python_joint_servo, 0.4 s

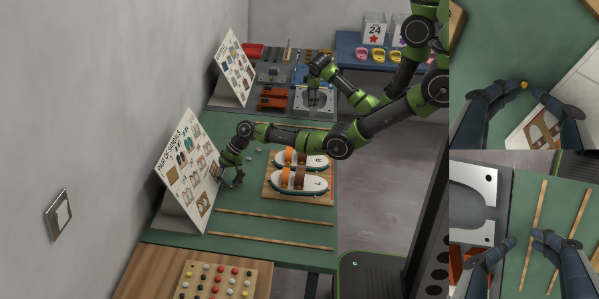R joints 27 4 116 -29 -91 -140, 438 -460 121, -1 0 -100, -26 97 0, 22, tips 0 -20 145, 12 19 147, -12 19 147. L joints -17 37 49 -32 -61 -123, 714 78 22, 0 0 -100, 87 50 0, 22, tips 0 20 145, 12 -19 147, -12 -19 146. Torso joints 638. Base. Camera 452 1485 1139, 16 -81 -56, -98 -20 0
right.servo_j([0.464, 0.064, 2.027, -0.505, -1.582, -2.439])
right.gripper.move(0.022)
right.move_thumb(0.000, -0.020, 0.145)
right.move_index(0.012, 0.019, 0.147)
right.move_middle(-0.012, 0.019, 0.147)
left.servo_j([-0.301, 0.654, 0.857, -0.566, -1.071, -2.151])
left.gripper.move(0.022)
left.move_thumb(0.000, 0.020, 0.145)
left.move_index(0.012, -0.019, 0.147)
left.move_middle(-0.012, -0.019, 0.146)
torso.move(0.638)
base.move(0.000, 0.000, 0.000)

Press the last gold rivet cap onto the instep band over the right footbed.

left.servo_j([-0.301, 0.652, 0.860, -0.566, -1.069, -2.151])
left.gripper.move(0.017)
left.move_thumb(0.000, 0.015, 0.145)
left.move_index(0.012, -0.014, 0.147)
left.move_middle(-0.012, -0.014, 0.146)
